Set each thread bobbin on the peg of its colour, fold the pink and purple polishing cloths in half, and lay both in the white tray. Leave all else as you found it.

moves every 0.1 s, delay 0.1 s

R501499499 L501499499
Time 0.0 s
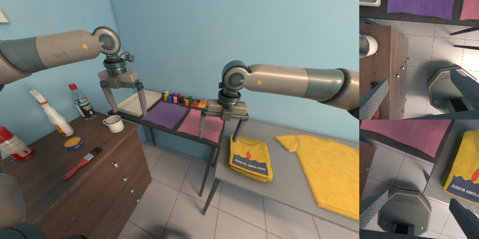C540 R539603338500600500598500482128e618539307 L444584359500600500598500482128e371529318 E510539

E510498
E535494
E568488
E598482
E614479
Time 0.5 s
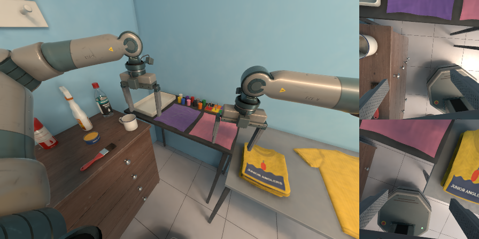C538 R557603329500600500594500466128e630540286 L467584366500600500594500466128e387530338 E520537

E612479
E590483
E556490
hold
hold
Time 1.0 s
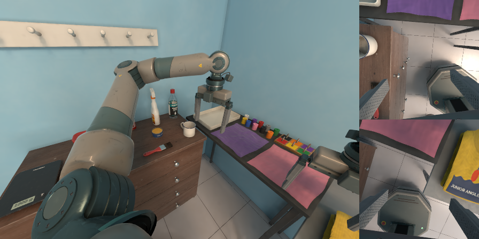C533 R597605290500600500567500426128e642542218 L535586365500600500567500426128e451532377 E548532

hold
hold
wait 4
B501501499
B502501499
B503502499
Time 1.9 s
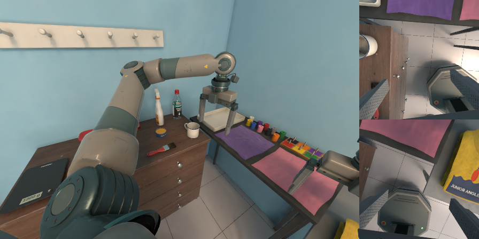C533 R599605288500600500566500424128e641542215 L537586364500600500566500425128e454532378 E549532

B504502499
B505503498
B505503497
B505504497
B506504497
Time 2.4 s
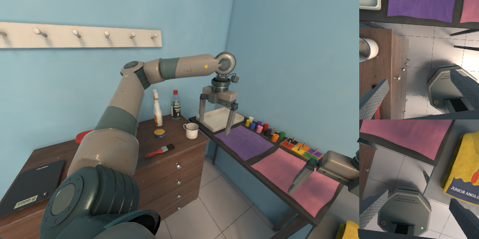C533 R599606288500600500566500424128e641542215 L537586364500600500566500425128e454532377 E549532

B507504496
B508504496
B509505496
B510506496
B510506495
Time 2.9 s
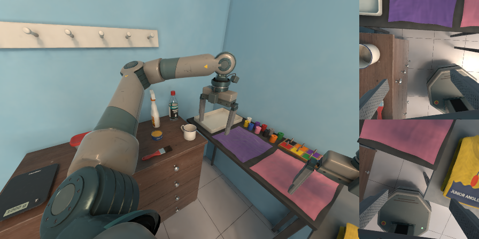C533 R599606288500600500566500424128e641542215 L537586364500600500566500425128e454532377 E549532

L499499499 B510506495
B510507494
B511507494
B512507494
B513507494
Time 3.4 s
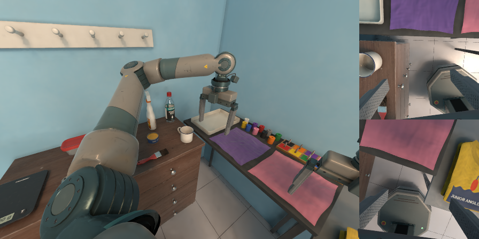C533 R599605288500600500566500424128e641542215 L537586364500600500566500425128e454532377 E549532

B513508494
B513508493
B514508493
B514508493
B514509493
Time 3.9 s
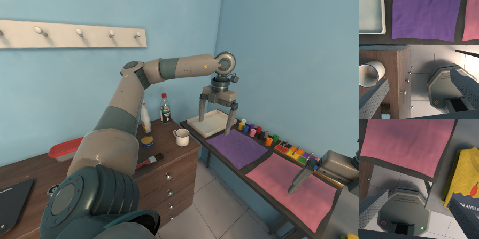C533 R599605288500600500566500424128e641542215 L537586364500600500566500425128e454532377 E549532

B514509493
B515509493
B515509493
B515509492
B515509492
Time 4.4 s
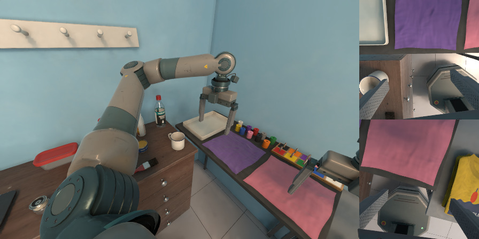C533 R599606288500600500566500424128e641542214 L537586364500600500566500425128e454532377 E549532

B516509493
B516509493
B515509492
B515509492
R499499498 B515509493
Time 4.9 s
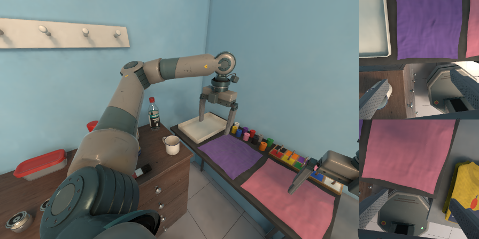C533 R599606288500600500566500424128e641542214 L537586364500600500566500425128e453532376 E549532

B515509493
B514509493
B514509493
B514509493
B514508493
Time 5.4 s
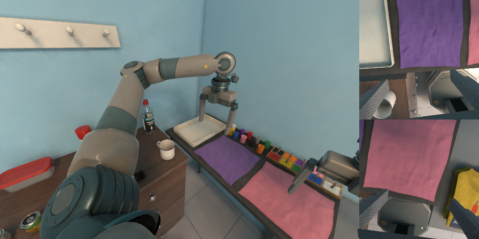C533 R598606288500600500566500424128e641542214 L537586364500600500566500425128e454532377 E549532

B514508493
B513508493
B513508494
B512507494
B512507494
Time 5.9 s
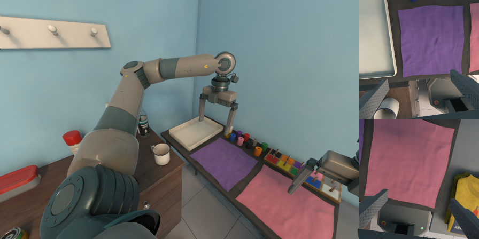C533 R598606288500600500566500424128e641542214 L537586364500600500566500425128e454532377 E549532

B511507494
B511507495
B510506495
B510506495
B509505496
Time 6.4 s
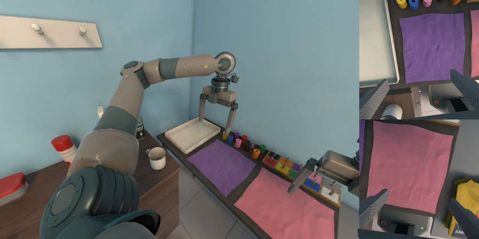C533 R598606288500600500566500424128e641542215 L537586364500600500566500425128e454532377 E549532

B508505496
B507504496
B507504496
B506504497
B506504498
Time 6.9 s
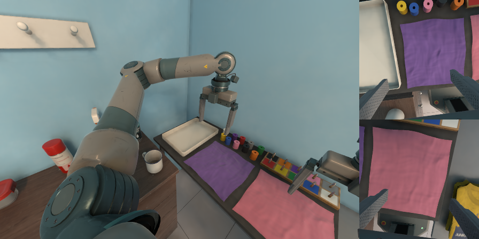C533 R598605288500600500566500424128e641542215 L537586364500600500566500425128e454532377 E549532

B505503498
B504502498
B503502498
hold
B502501499
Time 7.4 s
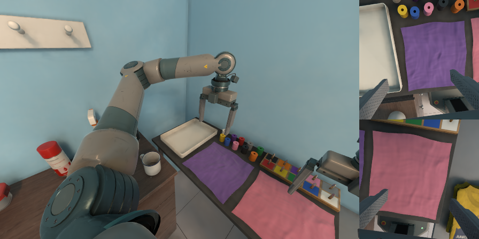C533 R598606288500600500566500424128e641542215 L537586364500600500566500425128e454532377 E549532

hold
hold
hold
hold
E498500
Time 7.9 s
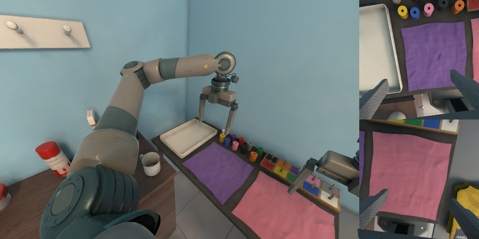C533 R598606288500600500566500424128e641542215 L537586364500600500566500425128e454532378 E549532

E481502
E451505
E417509
E393511
E386512
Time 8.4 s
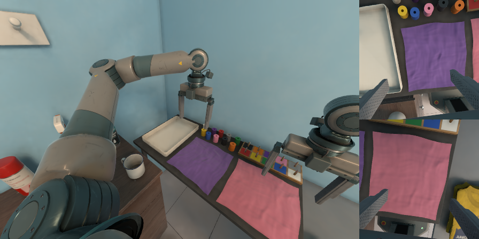C534 R583605308500600500580500440128e641542246 L507586369500600500580500441128e423532365 E536533

E399511
E430508
hold
hold
hold
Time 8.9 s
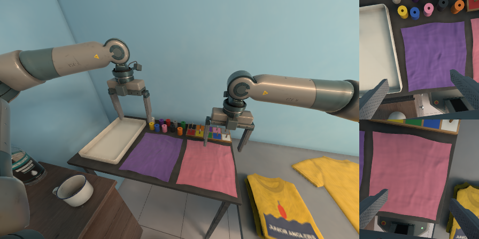C537 R542604336500600500598500479128e621541303 L448585360500600500598500479128e373531322 E512535

hold
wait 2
R506499496 L505502502501500500496
R512499493 L510506505502501499488
R522499489 L519511510504501499500
R530498486 L526516514506502499489
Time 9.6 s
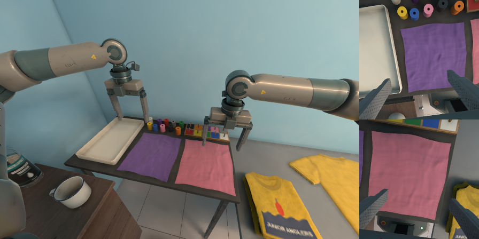C537 R543604336500600500598500480128e621541304 L448585360500600500598500480116e373531321 E511536

R539498482 L533521519507503498500
R545498478 L539525523509503498489
R549498476e540504462 L542528526509503497500
R551498475 L544529527510503497488
R551497475 L545530527510503497500e530510523
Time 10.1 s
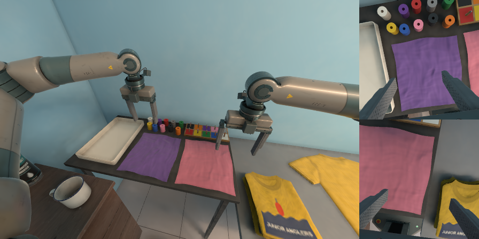C537 R557604330500600500598500480128e633542293 L460594368503600509597500476094e380533328 E511536

R551498474 L545530527511504497489e531510522
R551497474 L545530527511504497500
R552498474500499500500 L544529528511504497489
R551497475 L544529528510503497500
R550498475e528509450 L543528527510503497492
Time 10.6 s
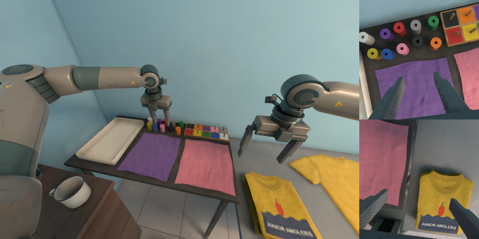C537 R577603320500600500598500480128e648545275 L477606379507597522596500472060e392537336 E511536

R546498477e523508454 L540526525509503497500
R541498479e519506458 L535523522509503497496
R532498483 L528518517507502498500
R524498487 L520513513505502498500
R514498492 L512508507503501499500
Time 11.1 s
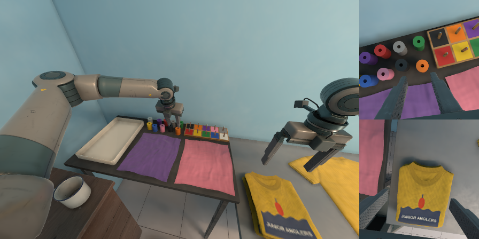C537 R594602312499600500598501481128e657548256 L492616389511594533595500468048e403543343 E511536

hold
L502501501
hold
hold
hold
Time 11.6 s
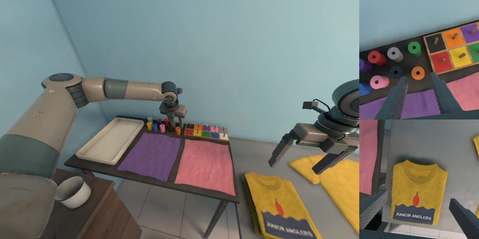C537 R598602310500600500598500481128e659549252 L496618391512593535595500467048e406545344 E511536

hold
hold
L498498498
R498498499
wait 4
L499503500
L499508501501500500496
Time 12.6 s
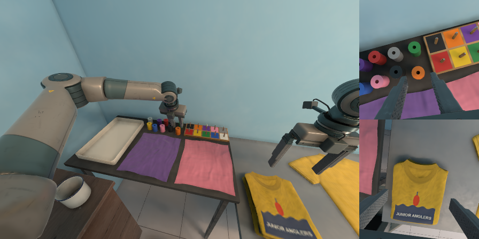C537 R598602310500600500598500481128e659548253 L495618391512593535595500467048e406544344 E511536

L499515503
L500520505500500500495
L500524507
L501526508
L502526508
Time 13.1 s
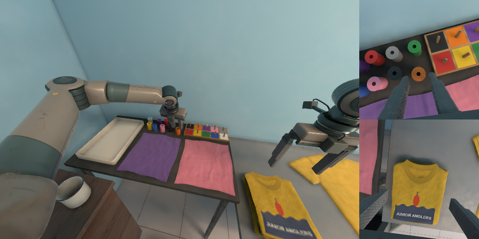C537 R598602310500600500598500481128e659548253 L495624393512593535595500467042e407548345 E511536

L502525508
L502520508
L502516506
L501510503
hold
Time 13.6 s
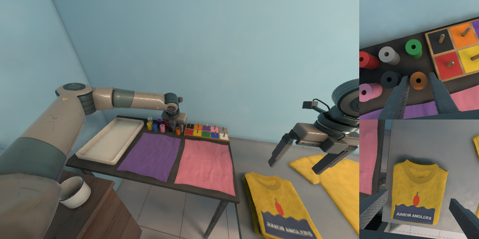C537 R598602310500600500598500481128e659548252 L496633396512593535595500467042e409554346 E511536

hold
hold
L499499499500500500496
hold
L499499499500500500496
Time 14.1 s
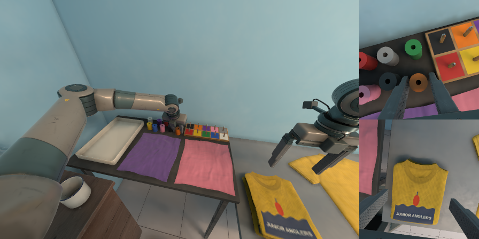C537 R598602310500600500598500481128e659548252 L497635396512593535595500467038e409554346 E511536

hold
L499499499501500500496
hold
L499499500500500500496
hold
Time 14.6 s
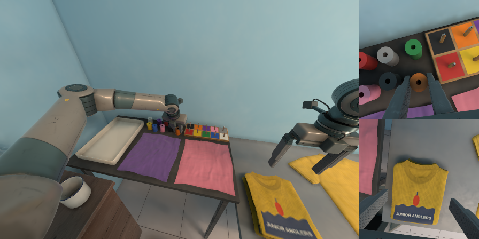C537 R598602310500600500598500481128e659548252 L497635396512593536595501467033e409554346 E511536

L499499500500500500496
hold
hold
hold
L499494499
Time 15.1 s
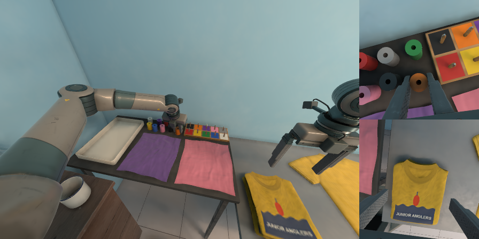C537 R598602310500600500598500481128e659548252 L497635397512593536595501467032e409554346 E511536

L499488499
L500478499e501487499
L500471499e499484498
L501465499e501480498
L504463500e505481499
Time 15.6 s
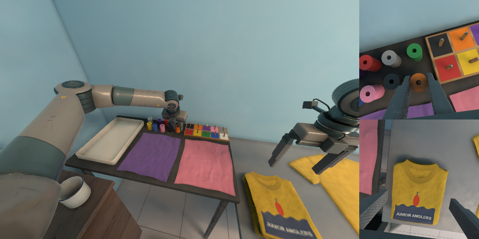C537 R598602310500600500598500481128e659548252 L497628396512593536594501467032e409551346 E511536

L513465504e515483502
L524471507e526486505
L534480510
R500499499 L540489512
L543495513
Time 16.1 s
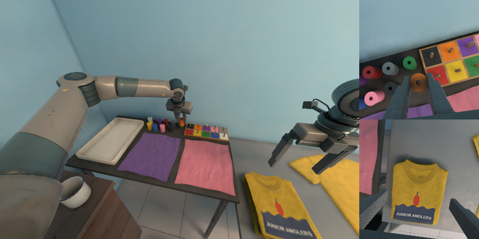C537 R598602310500600500598500481128e659549253 L504617399512593535595501467032e415545347 E511536

L545498514
L545499514
L543499513
L538503512
L531506510
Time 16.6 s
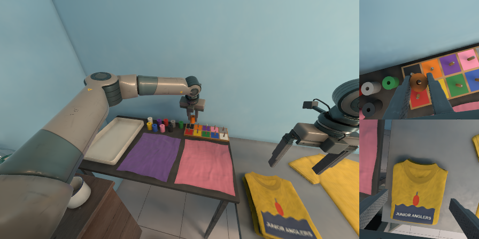C537 R598602310500600500598500481128e659548252 L522617404511593535595501467032e433545350 E511536

L523510507
L516510505
L509508502
hold
hold
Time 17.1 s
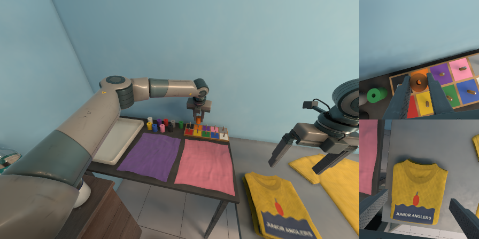C537 R598602310500600500598500481128e658548252 L530621407512593535595501467032e443548350 E511536

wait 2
L499499500
L500500501
L500501501
L500502500
L499503500
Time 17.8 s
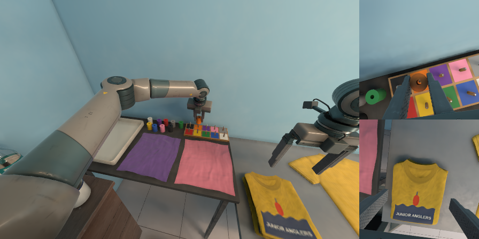C537 R598602310500600500598500481128e659548252 L530621408512593536595501467032e444549350 E511536

L499504499
L498504499
L499505499
L499506499
L499506499
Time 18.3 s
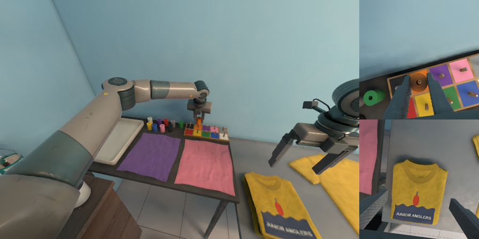C537 R598602310500600500598500481128e659548252 L531623408512593536595501467032e444550350 E511536

L499506499
L498506499
L499506499
L499506499
L499505499
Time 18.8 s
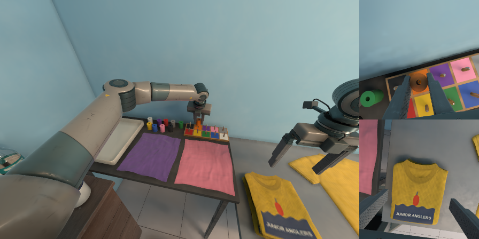C537 R598602310500600500598500481128e659548252 L530626408512593536595501467032e444552351 E511536

L499506499
L499506499
L499506499
L499506499
L499506499
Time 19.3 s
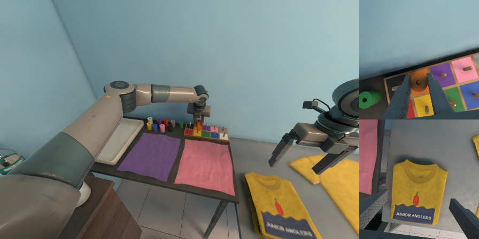C537 R598602310500600500598500481128e659548252 L531628408512593536595501467032e445553351 E511536

L499505499
hold
hold
hold
hold
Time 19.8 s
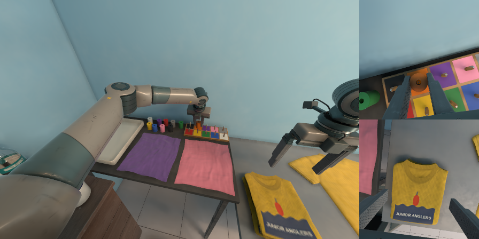C537 R598602310500600500598500481128e659548252 L531631408512593536595501467032e445554351 E511536

L498499499500500500510
L498499499500500500508
hold
hold
hold
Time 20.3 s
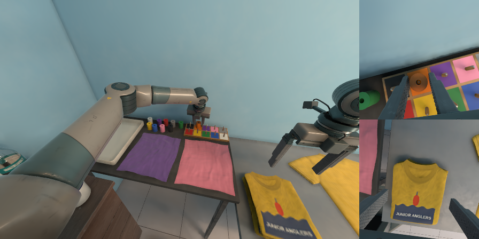C537 R598602310500600500598500481128e659548252 L530631408512593535595501467040e445554351 E511536

hold
L499493497
L499486495
L497477491
L494471488
L486466487
L476465486
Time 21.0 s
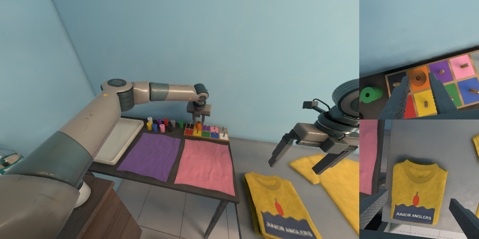C537 R598602310500600500598500481128e658548252 L530624405512593536595501467040e443551350 E511536

L465473487500497499500
L456483488500493500500e463486496
L449493489499490500500e460491495
L445497490499488500500e459493494
L442499491499488500500e455495492
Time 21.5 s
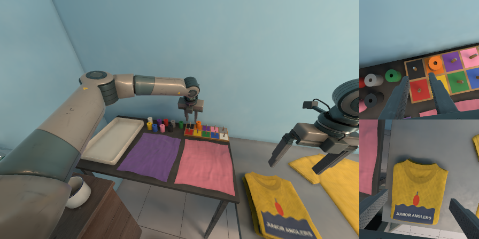C537 R598602310500600500598500481128e659548252 L515616401510593537597500474040e430544349 E511536

L441500492500487500500
L442500493500487500500
L445501494500488500500
L453506496500491500500
L461511497499494500500
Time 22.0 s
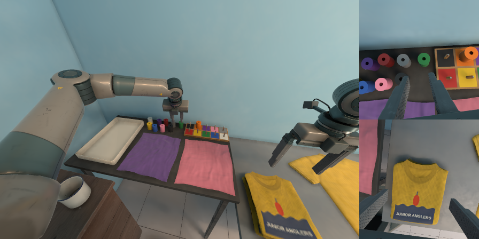C537 R598602310500600500598500481128e659548252 L494616398504592538600500490040e413542346 E511536

L471515498
L480515499
L488511499
hold
hold
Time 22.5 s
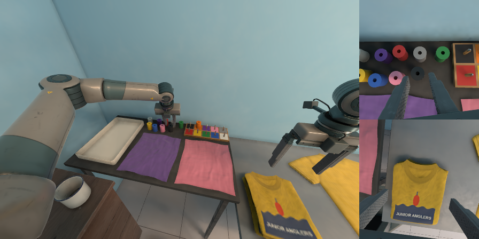C537 R598602310500600500598500481128e659548252 L484621398502593537600500494040e404545343 E511536

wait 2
L499502500
L499506502
L499511504
L499515506
L499518507
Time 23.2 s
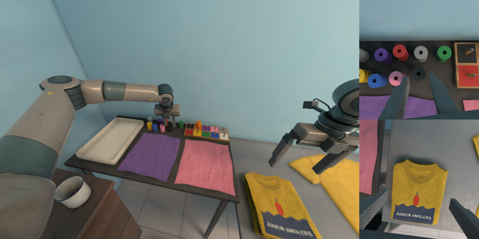C537 R598602310500600500598500481128e659548252 L484623399502593537600500494040e404547344 E511536

L499519508
L500520508501500500500
L500520507
L499517506
L499512505
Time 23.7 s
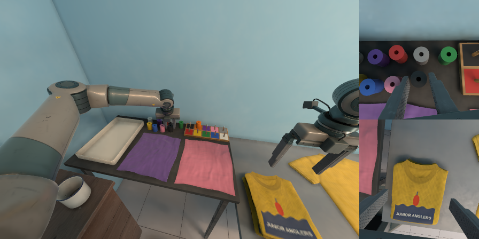C537 R598602310500600500598500481128e659548252 L484631402502593537600500494040e405551345 E511536

L499508503
hold
hold
hold
L500499499500500500496
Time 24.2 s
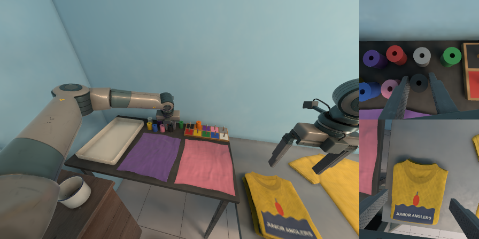C537 R598602310500600500598500481128e659548252 L484635404502593537600500494040e406553345 E511536

hold
L499499499500500500496
L499499499500500500496
L499499499500500500496
L499499499500500500496
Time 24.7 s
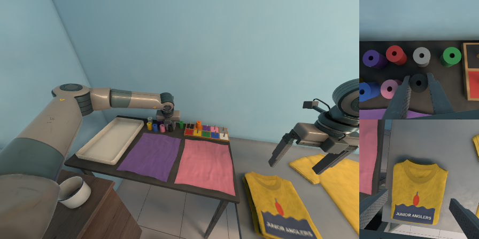C537 R598602310500600500598500481128e659548252 L484635404502593537600500494033e406553345 E511536

hold
L499499499500500500496
hold
L499499499500500500505
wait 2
L499493499
L500487499
L500478499
L500472499e502484499
L500465499
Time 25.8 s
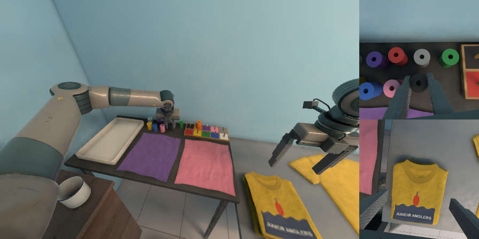C537 R598602310500600500598500481128e659548252 L484631403502593537600500494032e406552345 E511536

L502462500
L512463502500501500500
L523468504500503500500
L533478507500504500500
L540488508501506500500
